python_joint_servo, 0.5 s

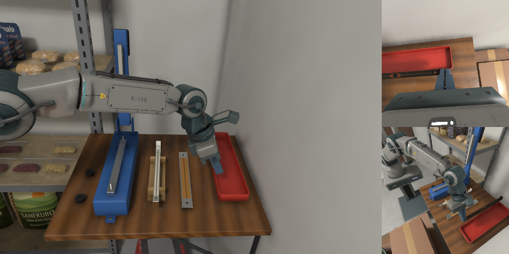R joints -19 55 3 49 -15 53 29, 796 233 106, 43 -1 -90, -4 -100 0, 2. Torso joints 469. Base. Camera 636 -307 575, 12 84 -53, 99 -10 7
arm.servo_j([-0.333, 0.960, 0.051, 0.856, -0.257, 0.925, 0.505])
arm.gripper.move(0.002)
torso.move(0.469)
base.move(0.000, 0.000, 0.000)

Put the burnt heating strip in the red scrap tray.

arm.servo_j([-0.336, 1.195, 0.050, 0.526, -0.251, 0.985, 0.477])
arm.gripper.move(0.000)
